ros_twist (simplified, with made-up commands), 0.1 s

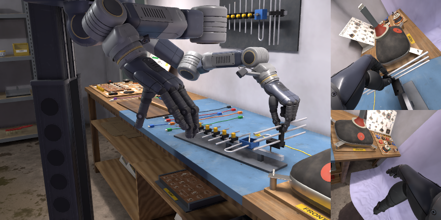R 291 -461 264, 0 0 -100, 94 -34 0, 96, tips 15 -12 123, 21 106 124, 4 106 125, -13 107 122, -28 104 102. L 610 -88 144, 1 -4 -100, -68 73 -4, 0, tips 15 -37 125, 16 -57 126, 7 -45 64, -10 -42 57, -22 -42 52. Base. Camera 352 -1076 452, -9 96 -24, 100 9 -4

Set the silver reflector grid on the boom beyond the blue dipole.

right_twist: {linear: {x: 0.000, y: 0.000, z: 0.000}, angular: {x: 0.00, y: 0.00, z: 0.00}}
right_gripper: {position: 0.096}
right_thumb: {thumb_x: 0.000, thumb_y: 0.000, thumb_z: 0.000}
right_index: {index_x: 0.000, index_y: 0.000, index_z: 0.000}
right_middle: {middle_x: 0.000, middle_y: 0.000, middle_z: 0.000}
right_ring: {ring_x: 0.000, ring_y: 0.000, ring_z: 0.000}
right_little: {little_x: 0.000, little_y: 0.000, little_z: 0.000}
left_twist: {linear: {x: 0.002, y: -0.003, z: -0.014}, angular: {x: -0.01, y: -0.09, z: 0.09}}
left_gripper: {position: 0.000}
left_thumb: {thumb_x: 0.000, thumb_y: 0.000, thumb_z: 0.000}
left_index: {index_x: 0.000, index_y: 0.000, index_z: 0.000}
left_middle: {middle_x: 0.000, middle_y: 0.000, middle_z: 0.000}
left_ring: {ring_x: 0.000, ring_y: 0.000, ring_z: 0.000}
left_little: {little_x: 0.000, little_y: 0.000, little_z: 0.000}
cmd_vel: {linear: {x: 0.000, y: 0.000}, angular: {z: 0.00}}
